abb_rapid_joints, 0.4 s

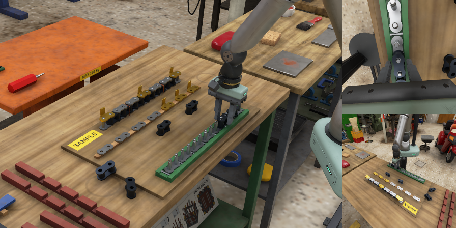R joints -2 25 -23 129 21 29 -90, 406 -123 52, 0 0 -100, 79 -61 0, 34. Torso joints 544. Camera 727 1237 887, -10 -85 -52, -99 7 8
MoveAbsJ [-1.6,25.3,-23.2,128.9,20.7,29.3,-90.4], vmax, fine, tool0;
g_MoveTo 33.6;
Set_torso [543.7];

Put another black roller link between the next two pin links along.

MoveAbsJ [-4.5,19.4,-27.1,126.0,14.8,37.6,-85.7], vmax, fine, tool0;
